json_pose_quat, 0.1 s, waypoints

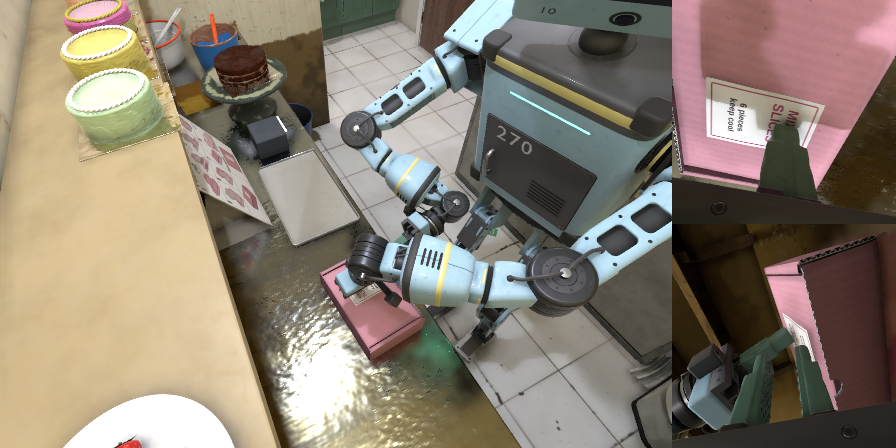R 434 -79 921, 96 -5 -27, -26 9 -96, 20. L 538 -67 901, -2 -23 -97, 100 -8 0, 0. Base. Camera 773 259 1682, -31 -52 -79, -82 57 -6
{"right": {"position": [0.434, -0.079, 0.921], "rotation": [0.435, -0.524, 0.599, -0.422], "gripper": 0.020}, "left": {"position": [0.538, -0.067, 0.901], "rotation": [0.080, 0.730, 0.673, -0.084], "gripper": 0.000}, "base": [0.000, 0.000, 0.000]}

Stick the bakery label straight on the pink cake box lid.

{"right": {"position": [0.425, -0.152, 0.955], "rotation": [0.416, -0.486, 0.719, -0.273], "gripper": 0.028}, "left": {"position": [0.523, -0.066, 0.891], "rotation": [0.084, 0.730, 0.673, -0.086]}}
